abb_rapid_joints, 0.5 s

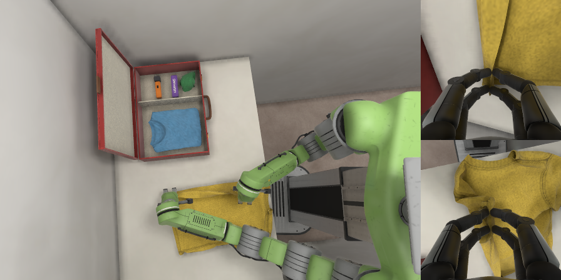R joints -30 -43 62 95 128 147 67, 307 -33 91, -4 12 -99, 6 99 12, 0, tips 18 -9 145, 18 7 143, -18 8 145, -18 -8 145. L joints -17 33 8 58 155 108 81, 623 -13 41, 11 -20 -97, -12 97 -22, 0, tips 18 9 145, 18 -6 144, -18 -9 146, -18 5 143. Torso joints 748. Base. Camera 444 -34 1257, 1 -19 -98, -100 -1 -1
T_ROB_R: MoveAbsJ [-29.9,-42.7,62.3,94.6,128.2,147.1,66.9], vmax, fine, tool0;
T_ROB_R: g_MoveTo 0.0;
T_ROB_R: Set_thumb [17.9,-9.0,144.9];
T_ROB_R: Set_index [18.4,6.5,143.4];
T_ROB_R: Set_middle [-18.4,7.7,144.7];
T_ROB_R: Set_ring [-18.4,-8.1,144.7];
T_ROB_L: MoveAbsJ [-17.2,33.2,7.9,57.9,154.6,108.1,80.8], vmax, fine, tool0;
T_ROB_L: g_MoveTo 0.0;
T_ROB_L: Set_thumb [18.3,8.9,145.0];
T_ROB_L: Set_index [18.4,-6.2,143.7];
T_ROB_L: Set_middle [-18.4,-8.7,145.6];
T_ROB_L: Set_ring [-18.4,4.6,142.5];
Set_torso [748.5];
Set_base [0.0,0.0,0.0];

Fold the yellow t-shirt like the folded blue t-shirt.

T_ROB_R: MoveAbsJ [-34.5,-32.8,43.1,100.5,139.2,134.3,97.0], vmax, fine, tool0;
T_ROB_R: Set_thumb [18.2,8.9,135.4];
T_ROB_R: Set_index [18.4,-17.4,129.4];
T_ROB_R: Set_middle [-18.4,-19.3,129.4];
T_ROB_R: Set_ring [-18.4,18.8,129.4];
T_ROB_L: MoveAbsJ [-15.2,31.9,7.0,58.5,158.5,105.1,79.5], vmax, fine, tool0;
T_ROB_L: Set_thumb [18.3,-10.1,134.7];
T_ROB_L: Set_index [18.4,18.2,129.2];
T_ROB_L: Set_middle [-18.4,19.3,128.6];
T_ROB_L: Set_ring [-18.4,-17.1,130.1];
Set_base [-0.2,0.0,0.0];
